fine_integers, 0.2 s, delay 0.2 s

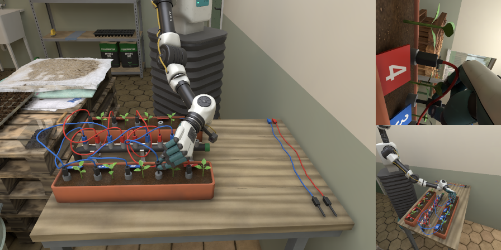R 487 -613 110, -37 -78 -50, 86 -49 12, 1, tips 14 35 124, 16 56 125, 7 45 63, -10 43 56, -22 42 51. Base. Camera 922 -945 586, -60 60 -53, 70 71 1
48699,-61291,11008,20334,10837,-10714,85,1367,3451,12446,1610,5557,12524,678,4514,6290,-991,4337,5563,-2197,4194,5059,0,0,0

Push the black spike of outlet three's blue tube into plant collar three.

48651,-61570,11028,21482,11927,-9421,180,1489,3096,12456,1512,6254,12524,681,4226,7193,-981,4029,6179,-2099,3965,5863,5,-6,-1
